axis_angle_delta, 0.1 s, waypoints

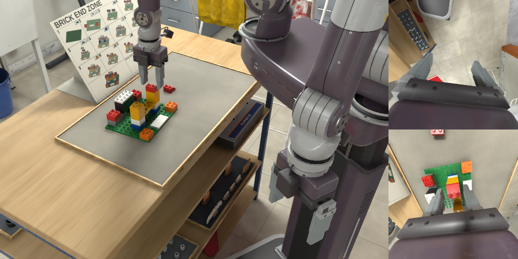R 272 -447 127, 0 0 -100, -58 82 0, 46. L 317 265 259, 0 0 -100, 0 100 0, 94. Base. Camera 713 592 832, -39 -68 -62, -87 49 1

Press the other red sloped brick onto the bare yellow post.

right position: -3.9 -3.4 0.6; rotation: 0.33 0.30 -0.90 0.3; gripper: 4.3
left position: -0.1 0.1 0.0; rotation: -0.52 -0.85 -0.02 0.1
base: 0.0 0.0 0.0
